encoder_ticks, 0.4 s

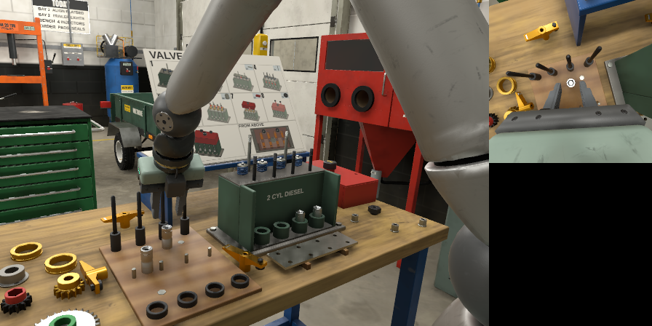R joints -23 25 -8 113 -21 21 44, 577 115 88, 41 -8 -91, -17 -98 0, 35. Torso joints 459. Base. Camera -55 367 366, 80 -54 -26, -55 -83 4
1783,2331,1954,3332,1811,2291,2554,35,459,0,0,2048

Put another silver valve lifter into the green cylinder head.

1781,2351,1947,3333,1807,2268,2559,36,459,0,0,2048
